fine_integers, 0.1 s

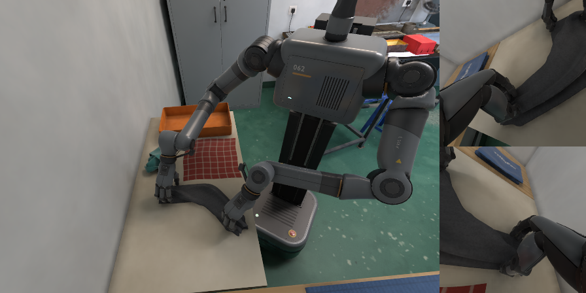R 509 -383 25, -2 -1 -100, 96 27 -2, 65, tips 17 6 124, 27 87 125, 6 87 124, -16 87 121. L 484 -106 27, -2 1 -100, -94 35 2, 18, tips 17 -33 122, 25 -66 124, 6 -68 124, -14 -65 121. Base. Camera 808 71 780, -58 -39 -71, -52 85 -4
50873,-38287,2457,-18928,-24923,263,6490,1707,594,12351,2726,8741,12495,560,8727,12440,-1618,8700,12084,48400,-10644,2654,17899,-25699,-226,1797,1738,-3259,12188,2528,-6635,12428,560,-6777,12404,-1419,-6510,12127,0,0,0

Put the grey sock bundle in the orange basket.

50891,-38299,3674,-18930,-24924,261,6522,1716,604,12354,2725,8764,12494,560,8764,12426,-1633,8706,12079,48412,-10612,3872,17899,-25699,-223,1818,1734,-3188,12270,2564,-6612,12430,560,-6643,12406,-1422,-6338,12129,2,0,4
